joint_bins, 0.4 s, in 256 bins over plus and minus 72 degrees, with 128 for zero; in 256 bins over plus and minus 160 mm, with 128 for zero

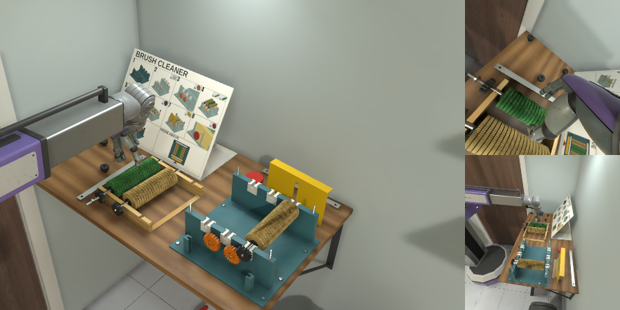R joints -7 84 217 22 -80 -81, 733 137 94, -2 -26 -96, 10 96 -26, 66, tips 15 7 122, 24 88 123, 6 88 123, -8 31 79, -18 32 70. Torso joints 688. Base. Camera -12 -762 955, 66 47 -59, 61 -79 5

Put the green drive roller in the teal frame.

127 127 130 128 128 126 181 128 128 128 128 128 128 128 128 128 128 128 128 128 128 128 128 128 128 128
